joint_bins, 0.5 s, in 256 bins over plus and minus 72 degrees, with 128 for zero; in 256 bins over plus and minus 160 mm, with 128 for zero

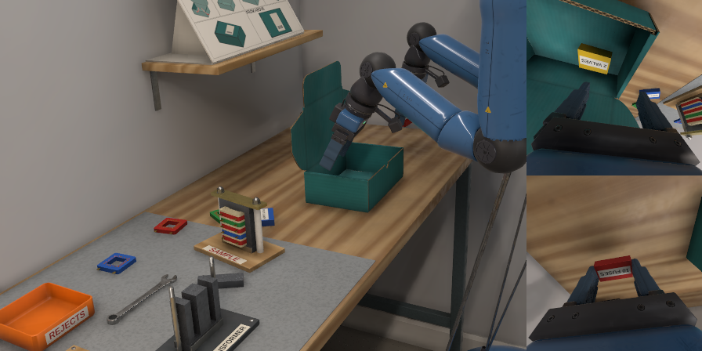R joints 13 -5 120 1 -103 -9, 427 -293 101, 20 -3 -98, 8 100 -1, 58. L joints -24 -8 122 -12 -89 27, 450 106 117, 46 3 -89, -10 99 -1, 82. Torso joints 722. Base. Camera -143 1323 595, 51 -78 -36, -85 -52 -7

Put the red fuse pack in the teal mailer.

94 134 129 121 121 156 146 163 132 126 140 119 120 240 128 128 128 128
